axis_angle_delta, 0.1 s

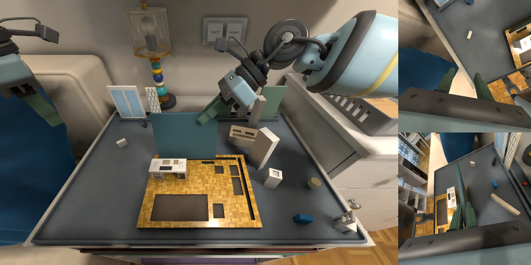R 501 -11 165, -14 70 -70, 98 0 -20, 8. L 473 323 196, 1 -1 -100, -68 -74 0, 45. Base. Head 0 45. Camera 223 0 390, 71 0 -71, 0 -100 0

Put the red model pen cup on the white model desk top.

right position: -0.9 0.0 0.1; rotation: 0.00 -1.00 0.00 4.2; gripper: 0.5
left position: 0.0 0.0 0.0
base: 0.0 0.0 0.0
